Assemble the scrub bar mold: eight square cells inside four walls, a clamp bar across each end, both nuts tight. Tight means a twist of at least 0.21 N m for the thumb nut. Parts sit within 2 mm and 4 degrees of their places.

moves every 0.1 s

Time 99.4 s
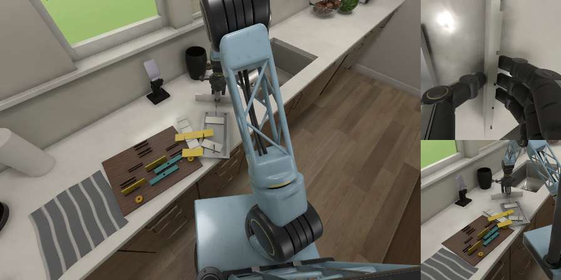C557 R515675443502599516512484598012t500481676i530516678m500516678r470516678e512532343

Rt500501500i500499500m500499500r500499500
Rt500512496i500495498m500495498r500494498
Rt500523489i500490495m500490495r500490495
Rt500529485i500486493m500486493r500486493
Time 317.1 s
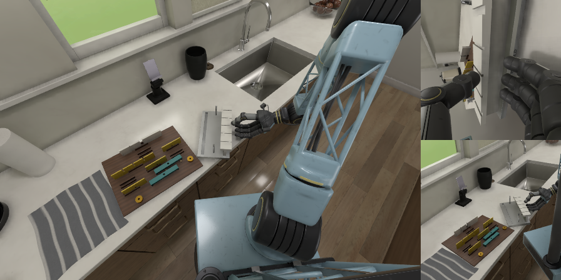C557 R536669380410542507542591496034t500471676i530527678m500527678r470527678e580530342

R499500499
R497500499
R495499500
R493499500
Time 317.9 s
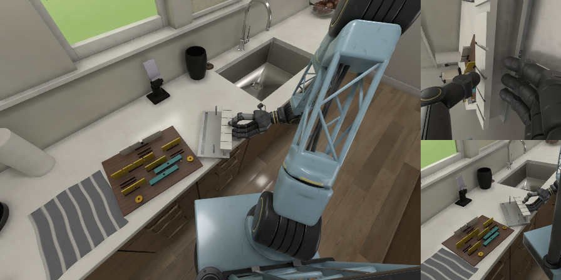C557 R532669380410542507542591496034t500471676i530527678m500527678r470527678e578530342

R494499500
R494500500
R494500500
R494500501
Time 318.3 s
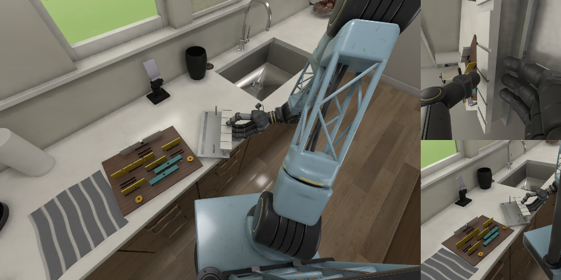C557 R530669380410543507542590496034t500471676i530527678m500527678r470527678e577530342

R494499501
R494500500
R494500500
hold
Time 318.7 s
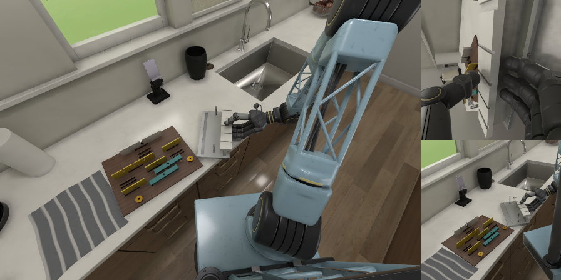C557 R527669380410543507542590496034t500471676i530527678m500527678r470527678e576529343

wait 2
Rt500502500i500498500m500498500r500497500
Rt500505500i500495500m500495500r500495500
Rr500494500
Rt500505500i500495500m500495500r500494500
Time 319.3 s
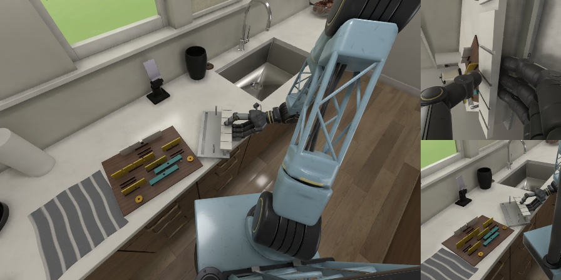C557 R527669380410543507542590496027t500474676i530524678m500524678r470523678e576529343

Rt500505500i500495500m500495500r500494500
Rt500505500i500495500m500495500r500494500
Rt500505500i500495500m500495500r500494500
Rt500505500i500495500m500495500r500494500
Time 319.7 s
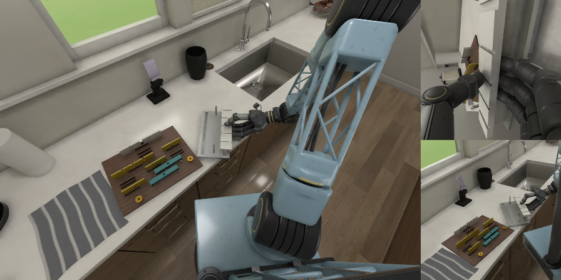C557 R527669380410543507542590496017t500479676i530519678m500518678r470517678e576529343

Rt500499500i500495500m500495500r500494500
Rt500499500i500495500m500495500r500499499
Rt500504499i500499500m500499500r500497499
Rt500516494i500496498m500496498r500493497
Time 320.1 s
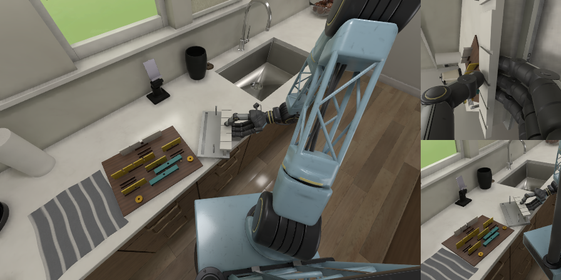C557 R527669380410543507542590496014t500477676i530514678m500514678r470514678e576529343

Rt500527488i500491495m500491495r500488495
Rt500530485i500487494m500486494r500484493
R500500500
Ri500487495
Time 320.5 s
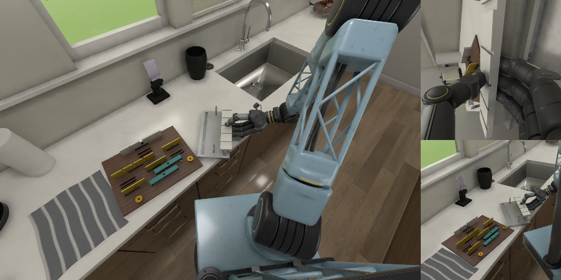C557 R527669380410542507542591497009t500481675i530514677m500514677r470513678e576529343

hold
hold
R500498500
R500495500
R501485500
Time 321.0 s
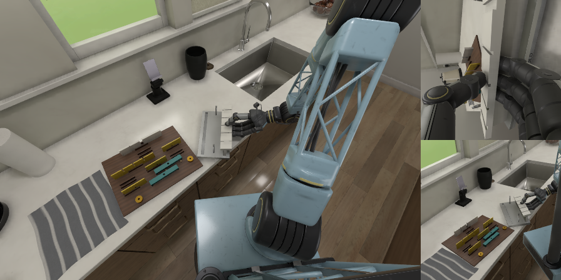C557 R527668380410543507542590496009t500482675i530514677m500514677r470513678e576529342

R503475499500499499500
R502469500501499495500
R500469501502498490500
R498471502502497486500
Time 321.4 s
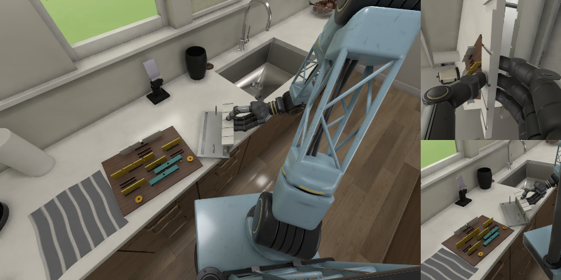C557 R528656380414551506551586499009t500482675i530514677m500514677r470513678e570519331

R497474503503496483500
R496478504504495480500
R494481504504495477500
R493485504504494474500
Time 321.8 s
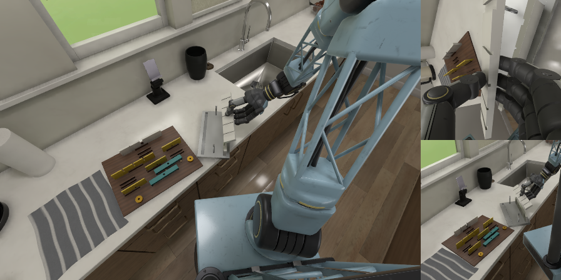C557 R527648382432573503573568506009t500482675i530514677m500514677r470513678e558507313

R492487504505494473500
R491489505505494472500
R491489504505494471500
R491490504505494472500
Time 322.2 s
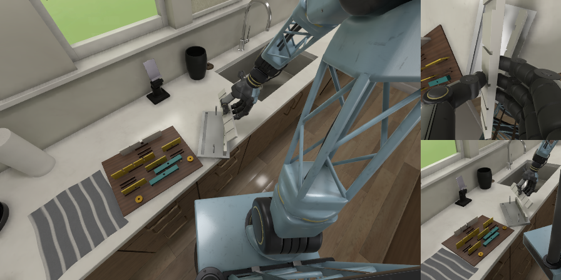C557 R524644383465593504592534517009t500482675i530514677m500514677r470513678e547501297

R491491504505494474500
R492492505505495475500
R492493504504495475500
R492493503504495475500
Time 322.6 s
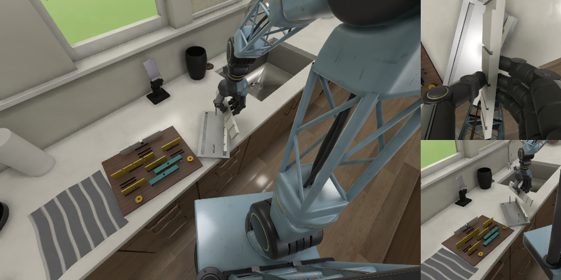C557 R522641385498600508597500525009t500482675i530514677m500514677r470513678e541500291

R492494503504494475500
R491494504505492476500
R491494503504489477500
R491495503504487480500
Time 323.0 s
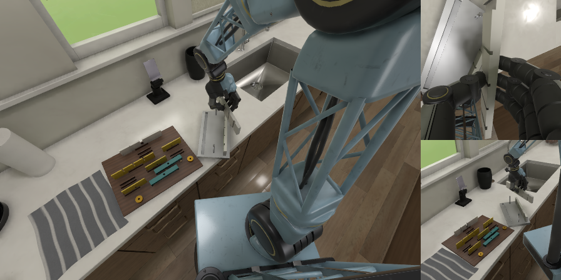C557 R519638387528595516588468536009t500482675i530514677m500513677r470513678e534500291

R491497502502484484500
R491498501501482488500
R491497501499478493500
R491497500498476496500
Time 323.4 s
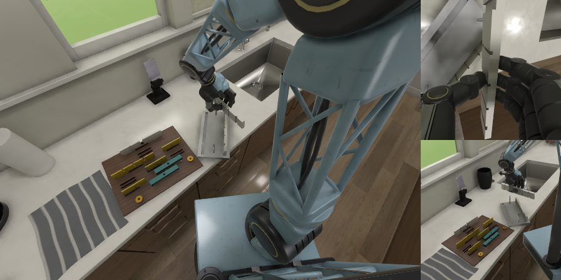C557 R516637388535590525569457558009t500482675i530514677m500513677r470513677e531501291

R491498500496474500500
R491500500495472502500
R492499501494472503500
R491499500494472503500
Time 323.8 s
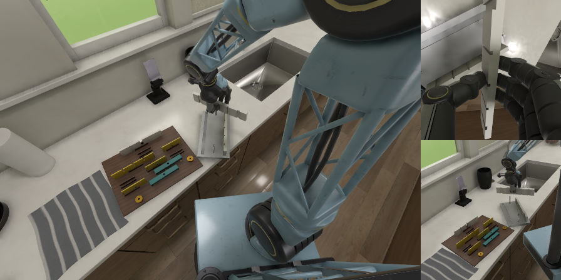C557 R511637388522593530542463583008t500482675i530514677m500513677r470513677e534499287

R491499500495473503500
R491499501495473503500
R492499501495474503500
R493499501495475503500
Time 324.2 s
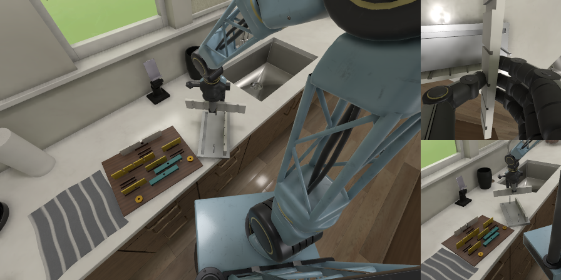C557 R507637389508595529510470595008t500482675i530514677m500513677r470513677e538499285

R492500500495474502500
R493500499496474502500
R492501499496473502500
R493501499497472501500
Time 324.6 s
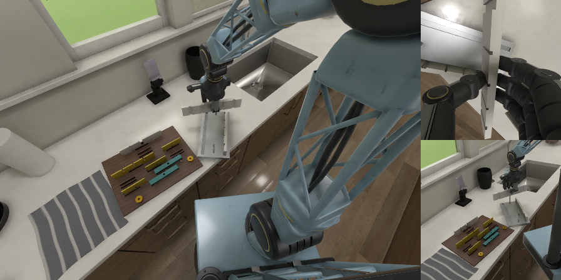C557 R504637388495597524475476594008t500482675i530514677m500513677r470513677e540499286

R493502497498471501500
R493502496499471501500
R493503495499470500500
R494503496499470500500
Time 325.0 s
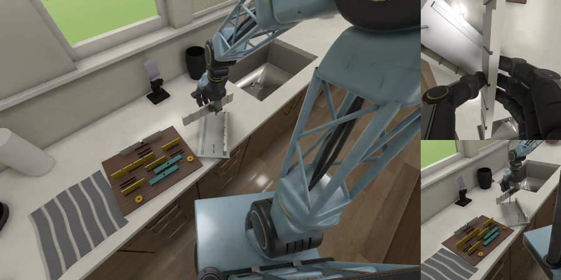C557 R501639387486597518439477576008t500482675i530514677m500513677r470513677e541499288

R494504495500470500500
R494503495500470501500
R494504495500471500500
R494506496500472500500
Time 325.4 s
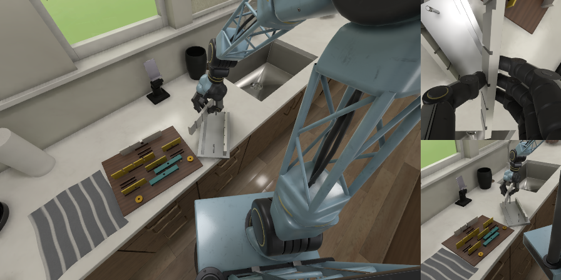C557 R498640385480597511414477546008t500482675i530514677m500513677r470513677e542500292

R495510496500474500500r500486495
R496513496501477500500
R496519497500481500500
R496524497500485500500
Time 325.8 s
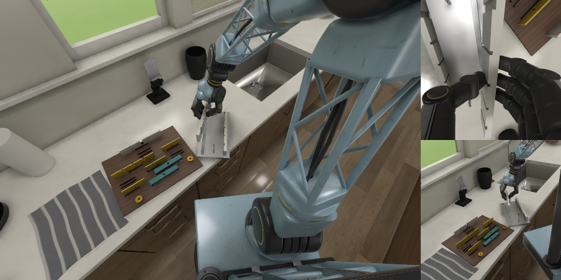C557 R496647383478597505404477517008t500482675i530514677m500513677r470513678e543502299

R497529499500489501500
R499534499500492501500
R500535499500495500500
R500534499
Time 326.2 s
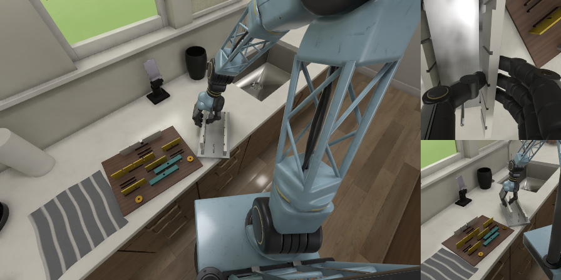C557 R495661382477597502403477507008t500482675i530514677m500513677r470513678e543506310

R500525499
R500515499
R500505500
R500501500
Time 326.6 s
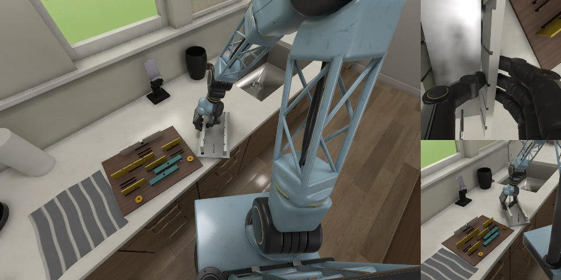C557 R495667382477597502403477507008t500482675i530514677m500513677r470513678e543508316

hold
hold
R500500499501500501500
R500501499501499502500
R501503499501499502500
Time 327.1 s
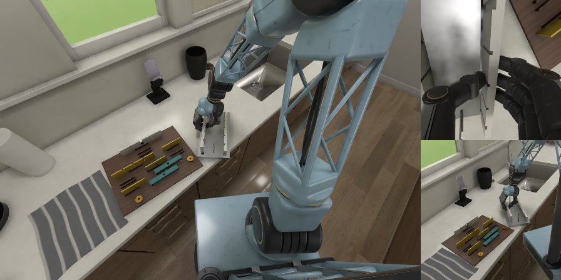C557 R495667382476597503403476507008t500482675i530514677m500513677r470513678e544508316

R501505499
R500506499
R500506500
R500505500
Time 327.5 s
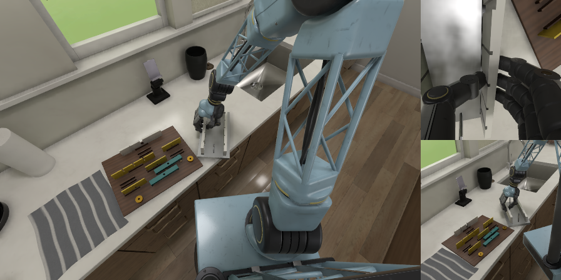C557 R495669382475597503403475506008t500482675i530514677m500513677r470513678e544509318

R500505500
R500505499
R500506500
R500506500
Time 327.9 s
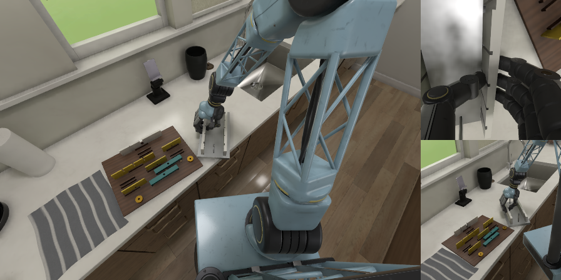C557 R495672382475597503403475506008t500482675i530514677m500513677r470513678e544510321

R500505500
R500505500
R501504500
R500499500
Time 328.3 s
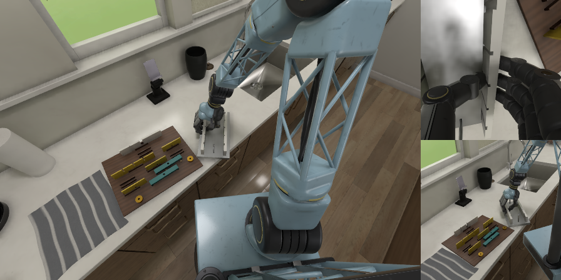C557 R495673382475597503403475506008t500482675i530514677m500514677r470513678e544511322

R500499500
hold
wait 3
Rt500523489i500489495m500488495r500488495
Rt500510496i500495498m500495498r500495498
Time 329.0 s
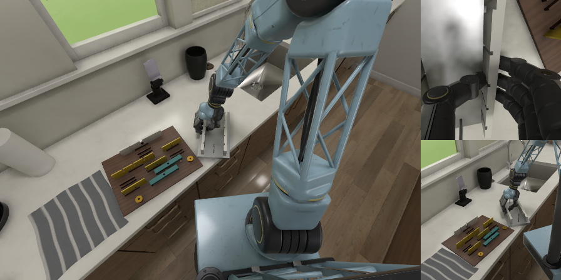C557 R495673382475597503403475506009t500482675i530514677m500514677r470514678e544511322

Rt500499500i500500501m500501500r500500501
Ri500501500r500501500
Rm500501500
Rt500500499i500501499r500501499
Rt500498500i500502500m500502500r500502500
Rt500494500i500507500m500508500r500508500
Rt500491500i500508500m500509500r500509500
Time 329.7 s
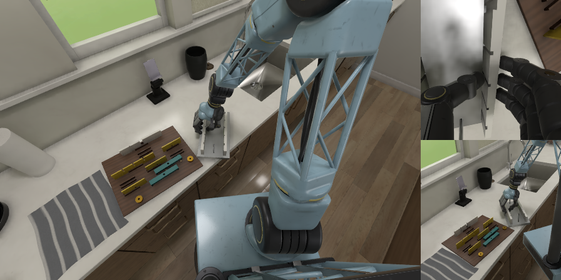C557 R495673382475597503403475506019t500477675i530519677m500519678r470519678e544511322

Rt500494500m500507500
Rt500497501i500504501
Rt500500501
hold
R500497500t500501500
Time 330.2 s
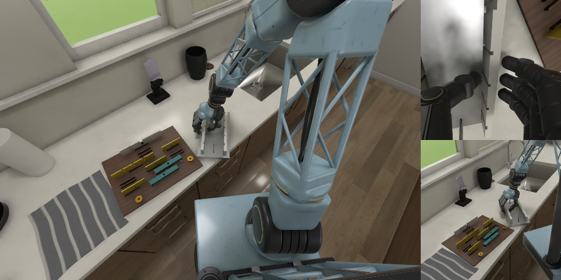C557 R495673382475597503403475506028t500473676i530525678m500524678r470525678e544511322

R500491500
R500481500
R500471499
R500470499
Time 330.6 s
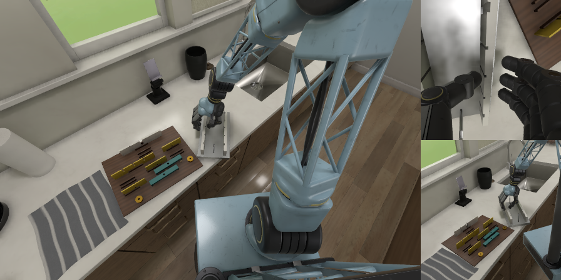C557 R495664382475597504403475506028t500473676i530525678m500524678r470525678e545508316

R500476499
R500486500
R500494501
hold
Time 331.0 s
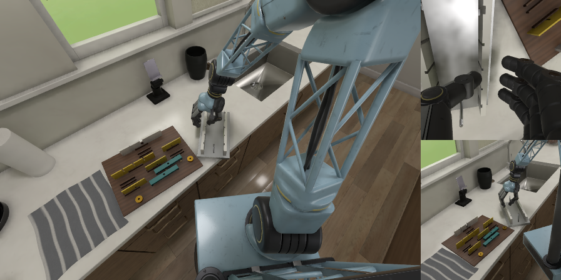C557 R495659382475597503403475506028t500473676i530525678m500524678r470525678e545506310

hold
Rr500501500
Rt500491503i500514503m500510503r500514503
Rt500469507i500539506m500531506r500546504
Rt500448504i500572495m500552503r500576493
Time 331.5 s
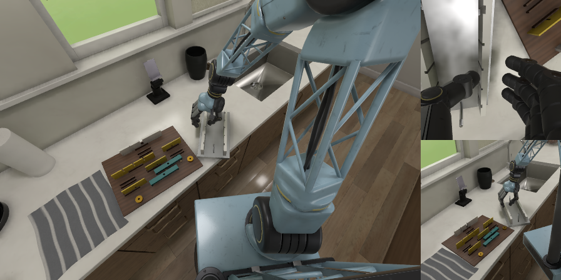C557 R495659382475597503403475506046t500465679i530538682m500534681r470539682e545506310

Rt500443498i500575484m500553498r500582478
Rt500460494i500554480m500539494r500559475
Rt500478494i500526486
Rt500488496i500516489r500512491
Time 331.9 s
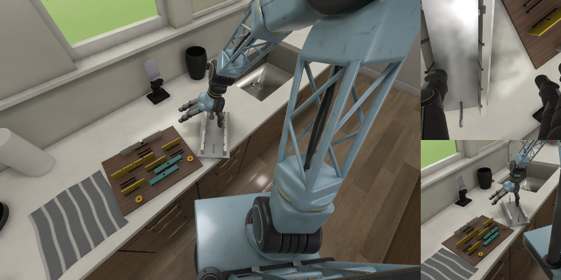C557 R495659382475597503403475506151t500413678i530612667m500588679r470621661e545506310

Ri500512491
R501499500t500499499i500510492m500498500
R501493500t500505499m500494500
R500487500t500509499m500491500
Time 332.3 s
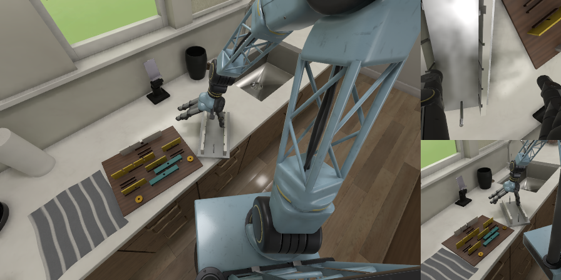C557 R495658382475597503403475506152t500410677i530624658m500587678r470624658e545505309

R500488501500499500500t500510499m500490500
R501494502500498500500t500510500m500490500
R503498505499496499500t500509500m500490500
R504499507500494499500t500508500m500489500
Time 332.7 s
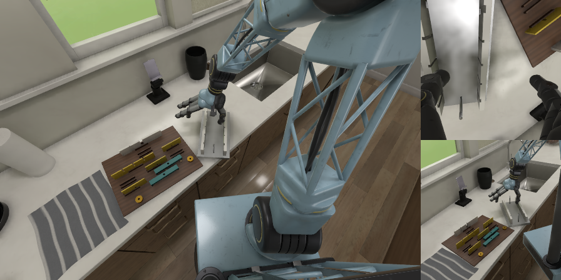C557 R496655383475597502403475503130t500421676i530625657m500574678r470623658e545505308

R504500509500493499500t500506500m500489500
R505500510500492499500t500506500m500489500
R505500511500492498500t500507500m500489500
R505500511500492498500t500508499m500489500
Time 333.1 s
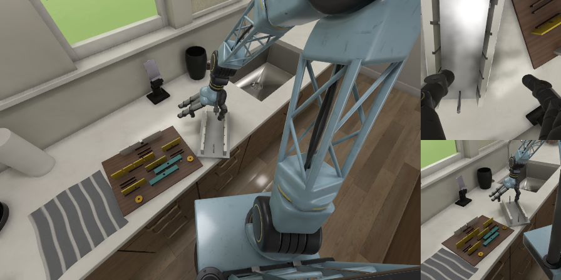C557 R498655387477597500403477493109t500429677i530625657m500561678r470623658e546506311

R505500510500492498500t500508499m500489500
R505500510500492499500t500508499m500488500
R505500510500492499500t500508500m500488500
R505500510500492498500t500509500m500488500
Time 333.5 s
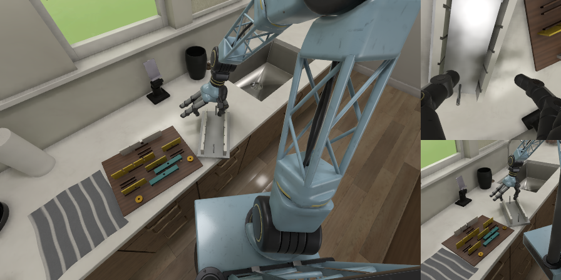C557 R500655391479598497404479482087t500437676i530625657m500548678r470623658e547508316

R505500510500492498500t500510500m500488500
R505500510501492498500t500510500m500488500
R505500510501491499500t500509500m500488500
R505499510501491499500t500510500m500488500
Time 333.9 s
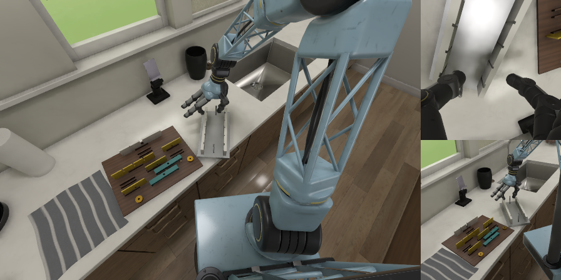C557 R502655395482598495407481470063t500448676i530625657m500534678r470623658e547510319

R505500510500492499500t500511500m500494500
R505500511500492498500t500512500m500494500
R505500510500492498500t500512500
R505500510501492498500t500512500
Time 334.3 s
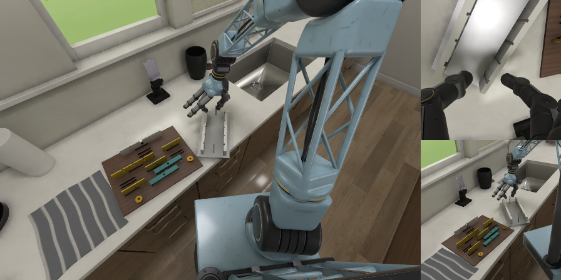C557 R504655399484599493410483459043t500460676i530625657m500526678r470623658e548512323

R505500510501492499500t500512500
R505500510501492499500t500503499i500499501m500495498r500501499
R505500511501492499500t500510497i500495505m500483494r500498501
R505500509501492498500t500502500i500501500m500501500r500501499
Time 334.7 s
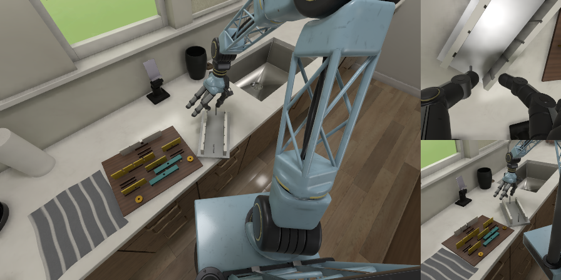C557 R506655403487599492416485449028t500469675i530624658m500520676r470622659e549513326

R505499510501492498500t500504501i500501499
R504500510501492499500r500503497
R505500510501492499500m500504501r500505496
R505500510501492499500t500501500i500503497
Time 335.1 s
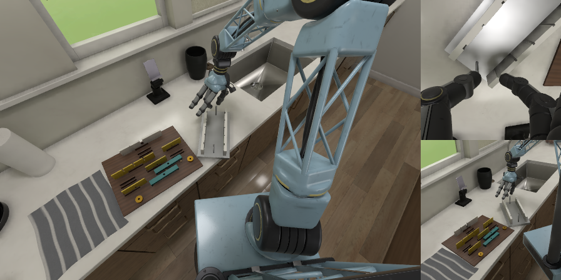C557 R508655407489599492422487439029t500472676i530622659m500524678r470620661e550515328

R505499510501492498500
R504500509501492498500
R504501508501493499500
R503502505501495500500
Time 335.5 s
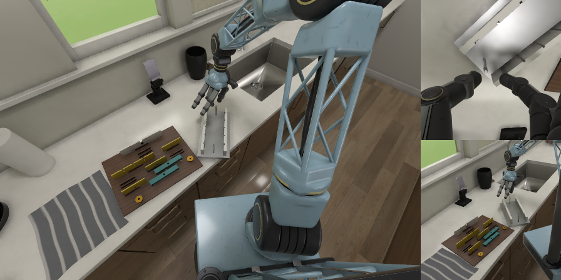C557 R510655411492599492429489431028t500473676i530622659m500524678r470623658e550516331

R502506503
R501509501
R500508501
hold
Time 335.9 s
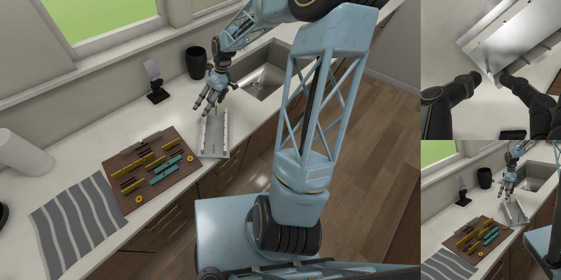C557 R511658412492599493430489429028t500473676i530622659m500524678r470623658e551518333

R500500500
hold
hold
R500503500
R500507500
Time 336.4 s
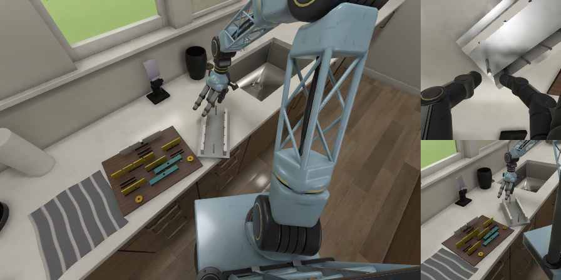C557 R511658412492599493430490429028t500473676i530622659m500524678r470623658e551518333

R500514499
R501518499
R500516499
R500510500
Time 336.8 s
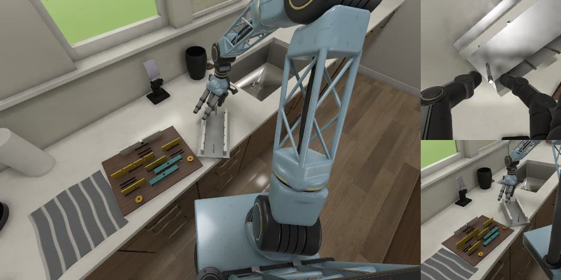C557 R511665412492599493430489429028t500473676i530622659m500524678r470623658e551520336

R500504500
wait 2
R500500500
hold
Rt500504500i500503498m500497500r500501499
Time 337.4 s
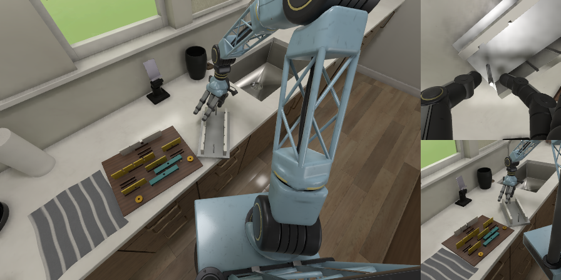C557 R511666412492599493430489429028t500473676i530622659m500524678r470623658e551521337

Rt500505500m500495500
Rt500505500
Rt500505500m500495500r500502498
Rt500505500m500495500
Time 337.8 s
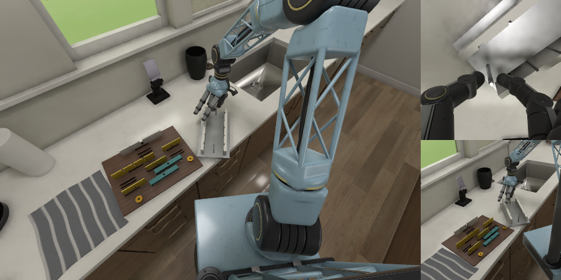C557 R511666412492599493430489429017t500478676i530624657m500519678r470622659e551521337

Rt500505500m500495500
Rt500505500m500495500
Rt500505500m500495500
Rt500505500m500495500
